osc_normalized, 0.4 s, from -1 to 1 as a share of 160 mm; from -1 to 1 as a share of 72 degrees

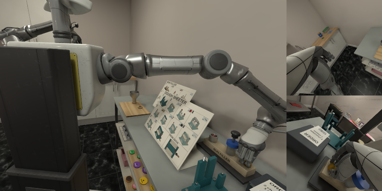R -8 -814 72, -1 0 -100, -47 89 0, 17, tips 16 33 134, 26 67 135, 6 66 135, -11 45 62. L 592 248 522, 0 0 -100, -100 0 0, 104, tips 9 10 133, 25 -112 135, 6 -113 135, -11 -113 131. Base. Camera -494 -376 491, 96 6 -29, 7 -100 4

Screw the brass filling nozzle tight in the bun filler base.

[-0.001, -0.003, 0.006, 0.002, 0.001, -0.256, 0.95, -0.003, -0.013, 0.003, -0.001, 0.001, 0.000, 0.003, 0.007, 0.003, -0.006, 0.005, -0.002, -0.002, 0.001, 0.001, 0.000, 0.000, 0.000, -1.00, 0.000, 0.000, 0.000, 0.000, 0.000, 0.000, 0.000, 0.000, 0.000, 0.000, 0.000, 0.000, 0.000, 0.000, 0.000]
